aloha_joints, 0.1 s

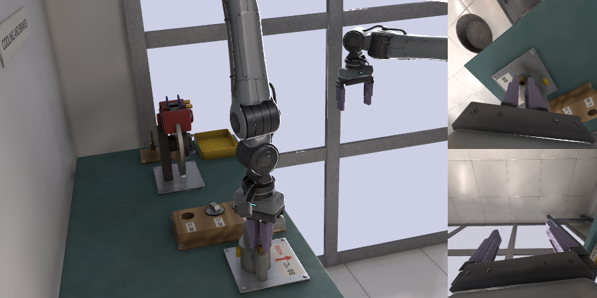R joints 7 -6 -38 88 2 -98 37, 391 30 180, 0 0 -100, 0 100 0, 94. L joints -36 87 -74 89 20 -1 34, -76 605 103, 1 0 -100, 81 59 1, 18. Torso joints 639. Base. Camera -894 980 715, 86 -32 -40, -38 -92 -7
[-0.628, 1.514, -1.287, 1.545, 0.351, -0.026, 0.601, 0.19, 0.128, -0.097, -0.669, 1.544, 0.027, -1.704, 0.648, 1.00, 0.639, 0.000, 0.000, 0.000]

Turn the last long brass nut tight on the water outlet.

[-0.641, 1.516, -1.267, 1.545, 0.337, -0.019, 1.108, 0.19, 0.128, -0.097, -0.669, 1.543, 0.027, -1.704, 0.648, 1.00, 0.639, 0.000, 0.000, 0.000]
